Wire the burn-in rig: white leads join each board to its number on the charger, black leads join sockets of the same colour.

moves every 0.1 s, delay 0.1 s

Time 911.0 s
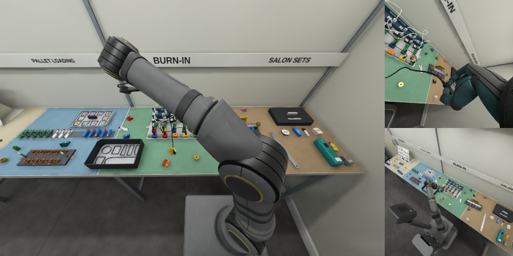C547 R490570338530594483550500587001t515529590i515547592m506538552e525549278 E500548

R519510496
R525522499
R522534504
R509544513
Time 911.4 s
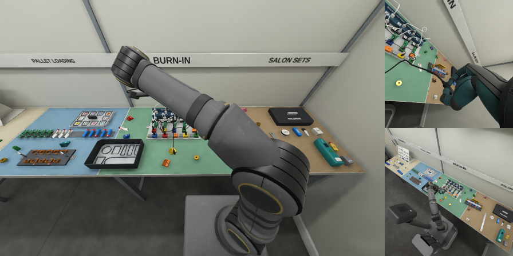C547 R496575338530594483550500587001t515529590i515547592m506538552e530548275 E500548

R497548518
R492550524
R496549526500501500500
R509547524503505500500
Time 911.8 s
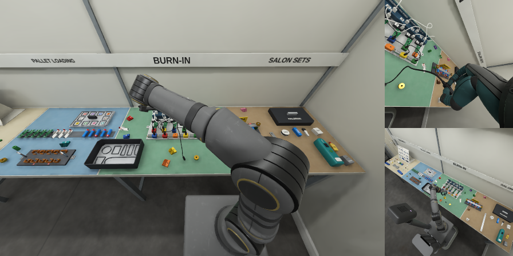C547 R496592344530594483550500587001t515529590i515547592m506538552e530548275 E500548

R521545521506510501500
R531544517507514501500
R533544516507516501500
R529545519507517502500
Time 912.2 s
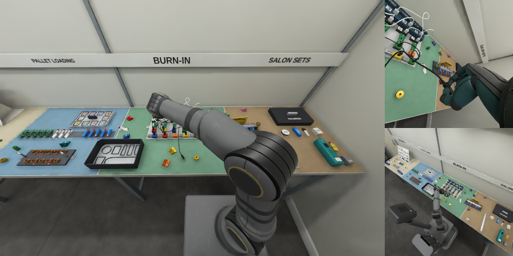C547 R503608352528595485561495579001t515529590i515547592m506538552e528549279 E500548

R523546524506517503500
R519547526505517504500
R519548525504517504500
R523549518504517504500
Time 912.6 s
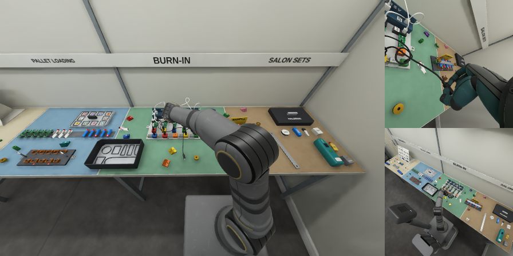C547 R511625360521597486576493564001t515529590i515547592m506538552e525552286 E500548

R527549511503518505500
R530549503502519505500
R531548497502520506500
R528548491502519506500
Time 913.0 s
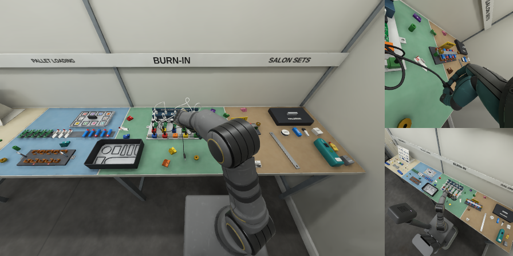C547 R520643363513598485589495545001t515529590i515547592m506538552e522556295 E500548

R524548487501517505500
R517549484500512503500
R511548483
R507542487
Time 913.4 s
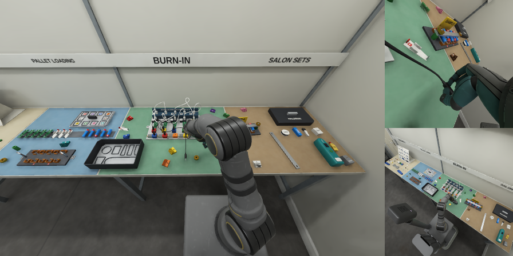C547 R527661358505599485596500527001t515529590i515547592m506538552e521560301 E500548

R504533492
R502524497
R501516499
R501509500
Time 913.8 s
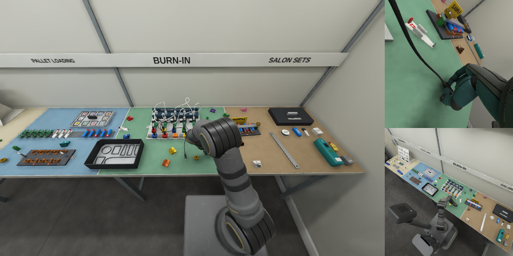C547 R528673356504599485596500526001t515529590i515547592m506538552e519565306 E500548

hold
R500501500
hold
hold
hold
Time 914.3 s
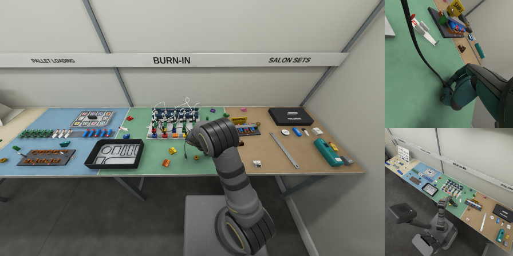C547 R528674355504599485596500527001t515529590i515547592m506538552e518566307 E500548

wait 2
Rt501512494i502488492
Rt500505498i501495497
Rt500499500i499500500
Ri499501500
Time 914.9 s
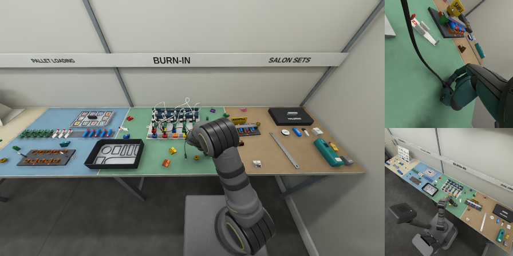C547 R528674355504599485596500527001t515529590i517547592m506538552e518566307 E500548

Rt501498500i500502500
Rt501498500i500502500
Rt500496500i499505500
Rt499495500i499506500m500499504
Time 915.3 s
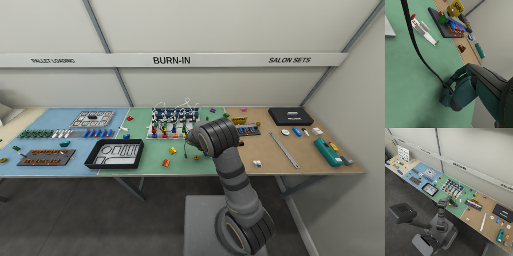C547 R528674356504599485596500527005t515526590i515550592m506538552e518566307 E500548

Rt499498500i499504500m500499505
Rm500500505
Rt500501500m500500505
Rt500501500m500500505
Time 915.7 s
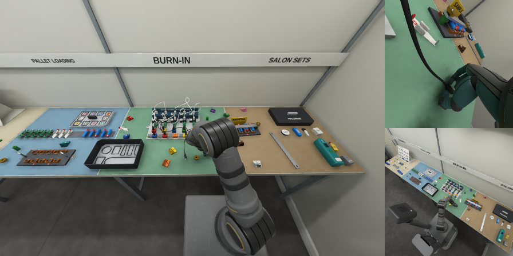C547 R528674355504599485596500527010t514523590i514555592m506537557e518566307 E500548

R501499500m500499504
R501495500
R501489500
R501478500
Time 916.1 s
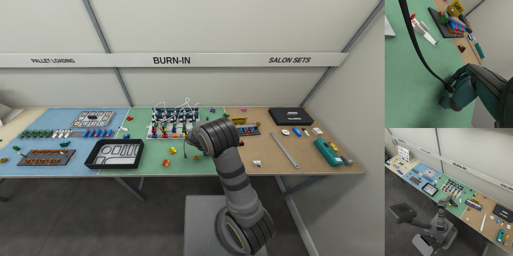C547 R528674355504599485596500527009t514524590i514555592m506536562e518566306 E500548

R501469500
R501467499495496501500
R502471497489492501500
R503476496484489502500
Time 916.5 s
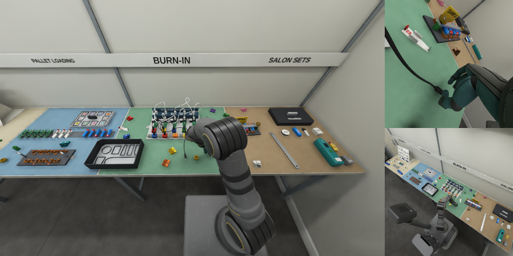C547 R528665355504599484596500528009t514524590i514555592m506536562e521561302 E500548

R503478496482487502500
R503482497481487503500
R503487497481487504500
R503491497482487505500
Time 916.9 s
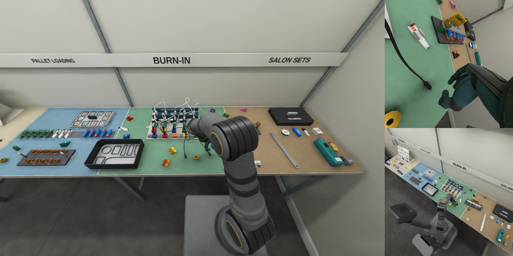C547 R529656353506593465591510541009t514524590i514555592m506536562e525559300 E500548

R503493497482487505500
R502493497483487506500
R502494497483487506500
R502494497483487507500
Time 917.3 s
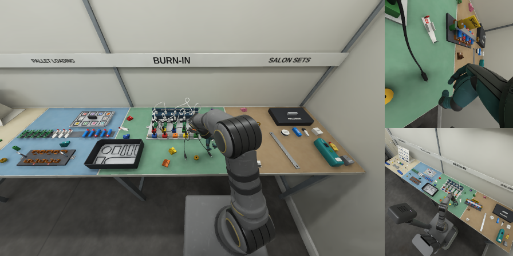C547 R530653351508584446582525551009t514524590i514555592m506536562e527559302 E500548

R503494497483487508500
R502495498484487509500
R502496499485487509500
R501498500485487510500
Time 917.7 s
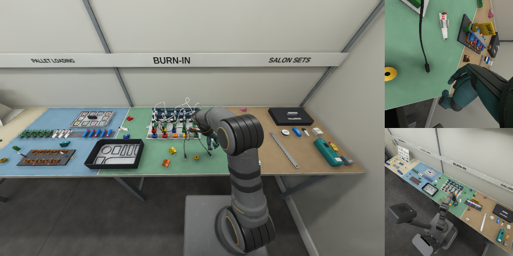C547 R530651350510572431570544556009t514524590i514555592m506536562e529560304 E500548

R502499500485487510500
R502500500485487511500
R501500500486487511500
R501500500486487512500
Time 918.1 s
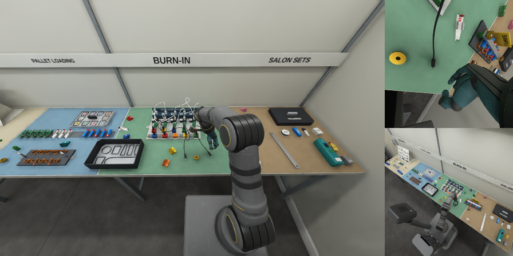C547 R531650349515559421554562557009t514524590i514555592m506536562e531562307 E500548

R501499500487487513500
R502499500488487513500
R502499500488487514500
R501500500488487514500
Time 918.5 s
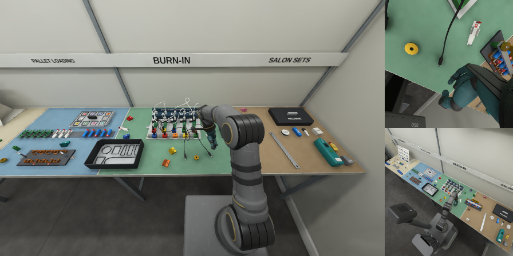C547 R531649349520549415535578552009t514524590i514555592m506536562e534565310 E500548

R501499500489487515500
R501499500490487515500
R501499500491487515500
R501500499491487515500
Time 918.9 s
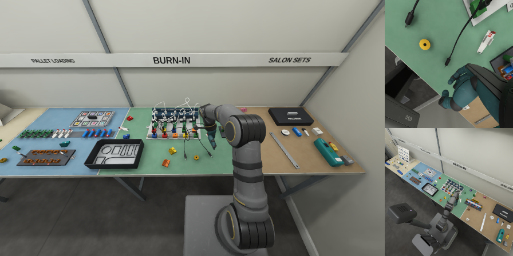C547 R532649349526541412512589545009t514524590i514555592m506536562e537567313 E500548

R501500499491487516500
R501499499492487517500
R501499499492487517500
R501499500493487517500
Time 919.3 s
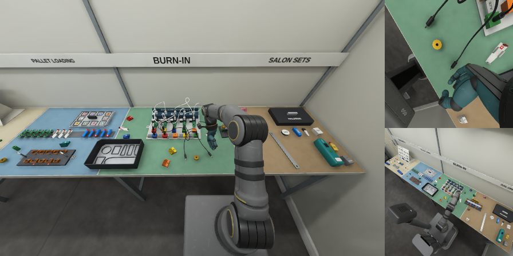C547 R532649349533537413487593534009t514524590i514555592m506536562e540570315 E500548

R501499500494488517500
R501498500495488518500
R501498499495488518500
R500499500495488518500
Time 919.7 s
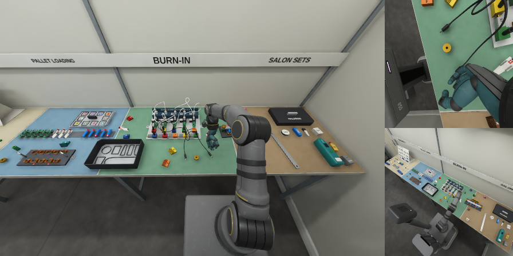C547 R532648349539538416463590523009t514524590i514555592m506536562e544571317 E500548

R499500502496488518500
R499501504497488519500
R499501505498488519500
R499501505498488519500
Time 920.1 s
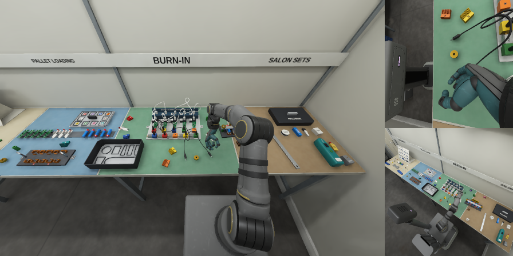C547 R532649349542543420441580512009t514524590i514555592m506536562e547574318 E500548

R499500505499488519500
R499501504500488519500
R499501504500489519500
R499501504501489519500
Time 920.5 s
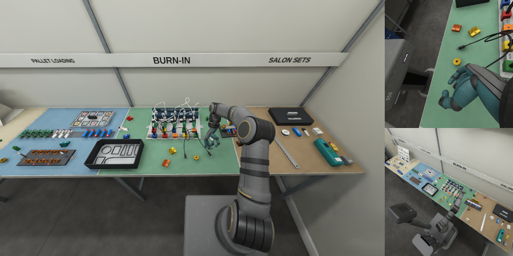C547 R531649351543552426423563500009t514524590i514555592m506536562e550577320 E500548

R499500505501489519500
R498501507502489520500
R497504509502490520500
R495506511503490520500
